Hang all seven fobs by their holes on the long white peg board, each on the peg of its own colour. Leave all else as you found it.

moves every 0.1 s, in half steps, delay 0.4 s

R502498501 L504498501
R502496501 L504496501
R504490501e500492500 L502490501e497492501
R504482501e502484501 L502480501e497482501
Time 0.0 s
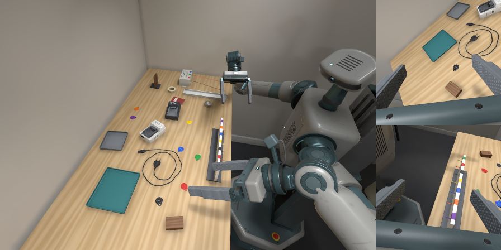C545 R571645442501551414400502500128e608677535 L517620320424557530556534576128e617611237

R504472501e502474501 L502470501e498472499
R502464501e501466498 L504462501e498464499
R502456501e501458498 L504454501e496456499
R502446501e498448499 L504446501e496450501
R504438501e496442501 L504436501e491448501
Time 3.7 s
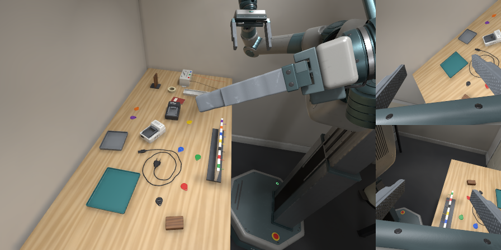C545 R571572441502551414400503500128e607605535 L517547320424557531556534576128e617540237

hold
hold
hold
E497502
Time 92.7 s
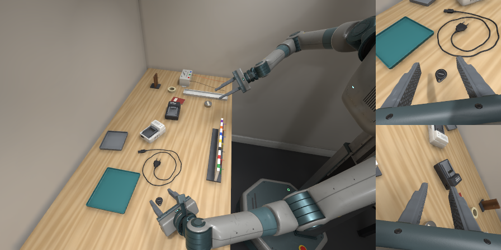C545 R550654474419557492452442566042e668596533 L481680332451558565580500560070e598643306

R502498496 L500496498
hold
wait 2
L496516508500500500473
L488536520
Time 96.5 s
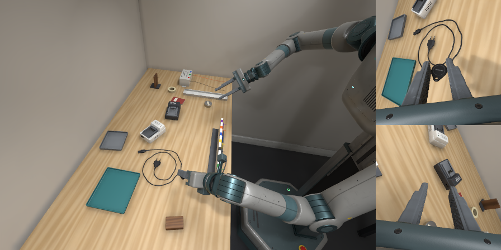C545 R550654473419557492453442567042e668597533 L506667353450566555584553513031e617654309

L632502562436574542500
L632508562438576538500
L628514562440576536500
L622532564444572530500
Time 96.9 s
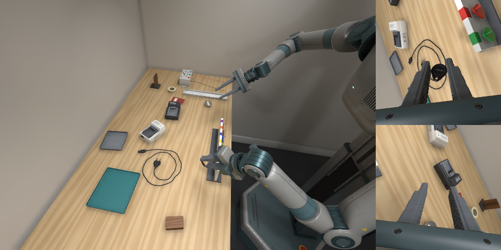C545 R550654473419557492453442567042e668597533 L529664365450572548560569459031e628656299

L608554564452564524500e492496496
L576580556464546516500e502500502
L542598546478530510500e512504504
L512590534490516506500
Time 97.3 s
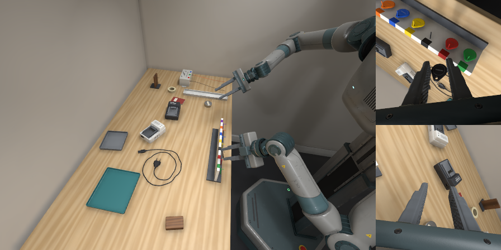C545 R550654473419557492453442567042e668597533 L551666376452578541516553417031e630655292

L496566524
L492536512
hold
hold
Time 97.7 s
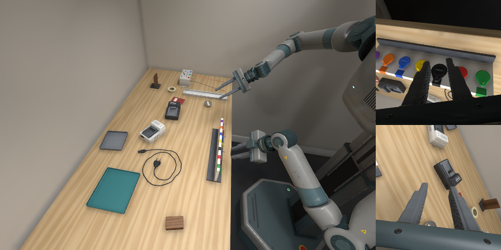C545 R550654473419557492453442567042e668597533 L563680387455582536488534407031e630655292

hold
L492490496
L486486494
L480486496
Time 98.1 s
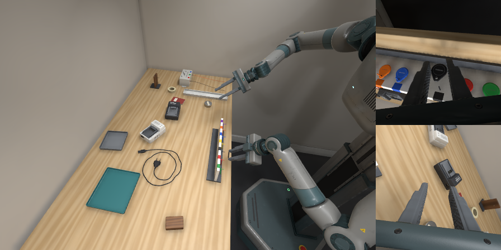C545 R550654473419557492453442567042e668597533 L562687389455581537486534407031e632656293

L484490496
L488494498
L492498500
L492500500
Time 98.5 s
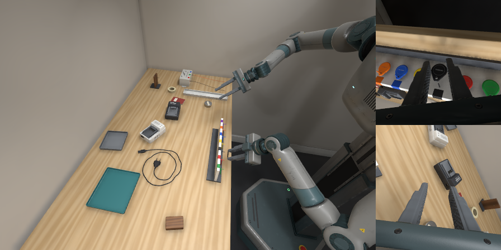C545 R550654473419557492453442567042e668597533 L560686389455581537486534407031e631656293

L492500500
L492498500
L492500500
L490500500
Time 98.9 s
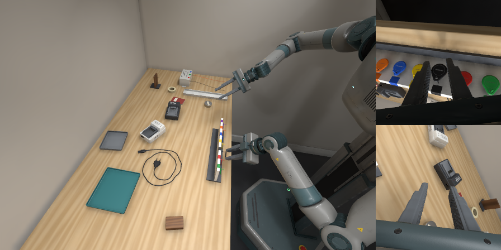C545 R550654473419557492453442567042e668597533 L558685389455581536486534407031e629655293

L488500500
L488500500
L488500500
L490500500
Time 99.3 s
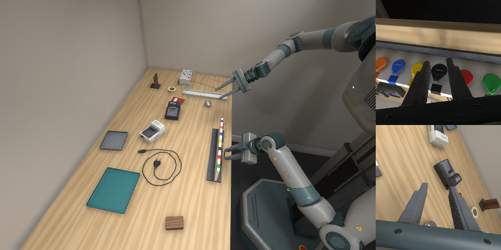C545 R550654473419557492453442567042e668597533 L556685389455581536486534407031e628655294

hold
hold
L500498498
hold
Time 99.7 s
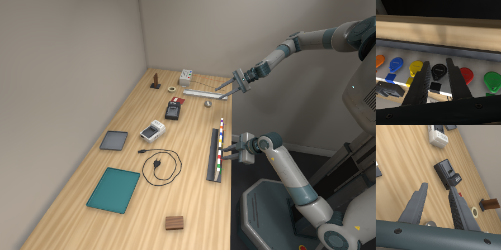C545 R550654473419557492453442567042e668597533 L554686390455581537486534407031e626655295

hold
L500498498500500500511
hold
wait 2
L512492494
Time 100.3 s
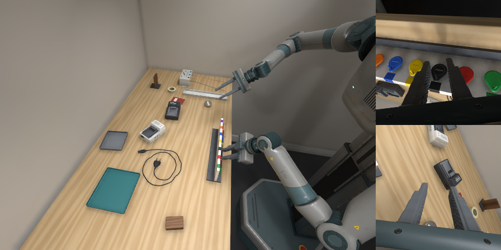C545 R550654473419557492453442567042e668597533 L553686390455581537486534407031e626655295

L528480488
L552460480
L572438472e522500476
L584424468500500500538e522500476
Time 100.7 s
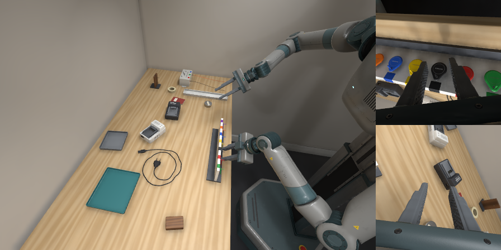C545 R550654473419557492453442567042e668597533 L553686390455581536486534407042e625655295

L586414468e518502484
L576420470
L560434476
L540454484
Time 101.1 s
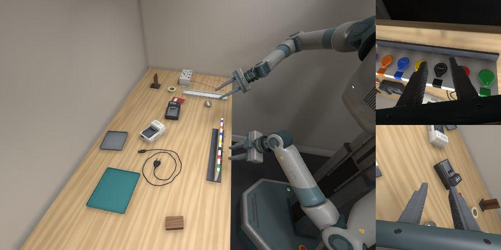C545 R550654473419557492453442567042e668597533 L560680387455581537486534407042e629655292

L522476490
hold
hold
hold
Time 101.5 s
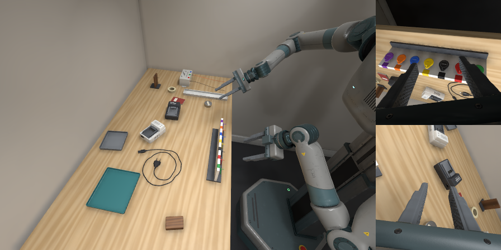C545 R550654473419557492453442567042e668597533 L575665382455581537486534407080e632655290

hold
hold
hold
hold
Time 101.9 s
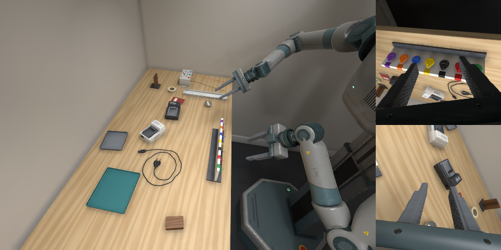C545 R550654473419557492453442567042e668597533 L577663381455581536486534407080e632656291

hold
hold
hold
hold
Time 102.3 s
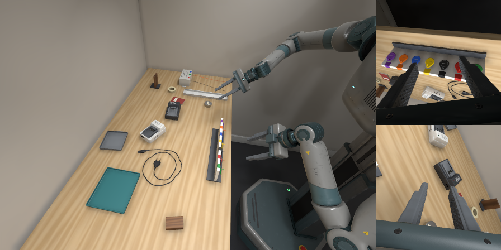C545 R550654473419557492453442567042e668597533 L577663381455582536486534407080e632656291

hold
hold
hold
hold
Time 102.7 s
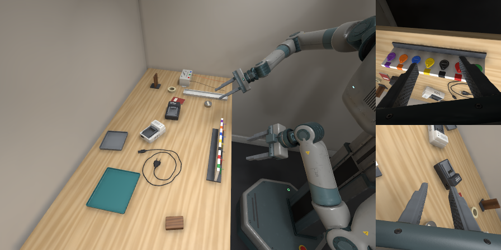C545 R550654473419557492453442567042e668597533 L577663381455582536486534407080e632656291

done
